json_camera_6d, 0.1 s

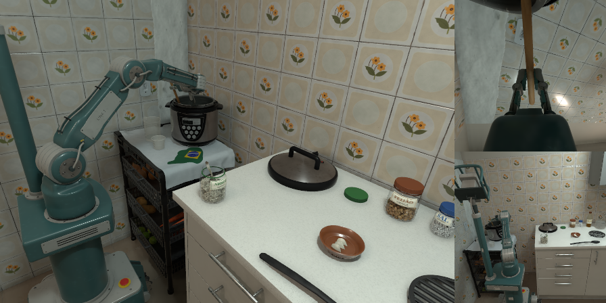R -268 -324 1408, -69 -9 72, -62 58 -52, 11. Base. Camera 530, 4 -90 -43
{"arm": {"position": [-0.268, -0.324, 1.408], "rotation": [0.371, 0.807, 0.460, -0.622, 0.583, -0.523], "gripper": 0.011}, "base": [0.000, 0.000, 0.000]}

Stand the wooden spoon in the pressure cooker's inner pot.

{"arm": {"position": [-0.268, -0.322, 1.407], "rotation": [0.372, 0.806, 0.460, -0.621, 0.584, -0.522], "gripper": 0.000}, "base": [0.000, 0.000, 0.000]}
